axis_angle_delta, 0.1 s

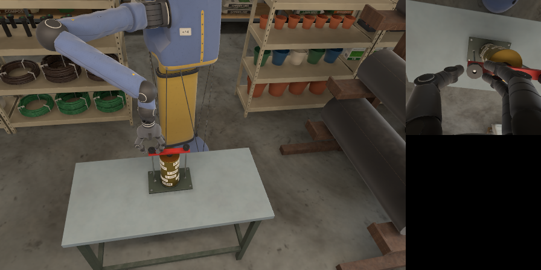R 669 -410 304, -1 0 -100, 14 99 0, 41, tips 0 -32 177, 15 31 178, -15 31 178. Base. Camera 1536 -563 1345, -61 31 -73, 37 93 8

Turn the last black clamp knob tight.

position: 0.1 0.0 0.0; rotation: 0.00 0.00 1.00 23.5; gripper: 4.1; thumb: 0.0 -0.1 0.0; index: 0.0 0.0 0.0; middle: 0.0 0.1 0.0
base: 0.0 0.0 0.0
